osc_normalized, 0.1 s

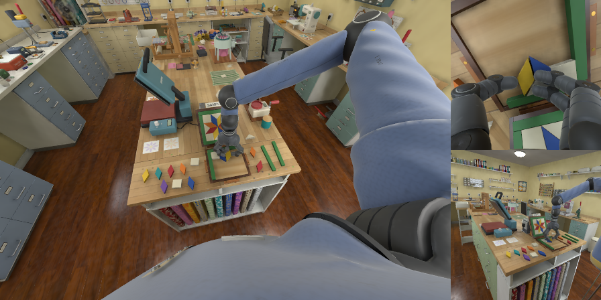R 611 -143 24, 0 1 -100, 39 92 1, 26, tips 0 -26 158, 15 23 160, -15 23 160. Base. Head -12 52. Camera 130 -22 716, 59 -13 -80, -22 -98 0

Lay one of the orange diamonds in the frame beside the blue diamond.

[-0.002, 0.005, 0.025, 0.001, 0.001, 0.007, 0.60, 0.000, 0.000, 0.000, 0.000, 0.000, 0.000, 0.000, 0.000, 0.000, 0.000, 0.000, 0.000, 0.000, 0.000]
